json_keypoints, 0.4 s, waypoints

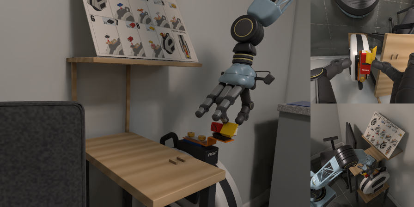R 553 -162 902, 4 15 -99, 24 96 16, 53, tips 0 -41 164, 30 124 157, 0 36 165, -30 123 159. Base. Camera 307 559 1059, 60 -79 -15, -79 -61 3
{"arm": {"points": [548.2, -180.9, 1020.9, 543.9, -197.3, 896.6, 561.6, -127.4, 908.2], "thumb": [0.0, -40.7, 163.9], "index": [30.3, 124.4, 157.2], "middle": [0.0, 35.7, 165.1], "ring": [-30.3, 122.7, 158.8]}, "base": [0.0, 0.0, 0.000]}

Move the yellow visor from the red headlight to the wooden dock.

{"arm": {"points": [549.1, -178.8, 1022.1, 544.5, -196.1, 897.6, 562.6, -124.3, 909.6], "thumb": [0.0, -40.7, 164.1], "index": [30.3, 123.8, 157.3], "middle": [0.0, 38.0, 166.0], "ring": [-30.3, 124.8, 156.7]}, "base": [0.2, 0.0, 0.000]}
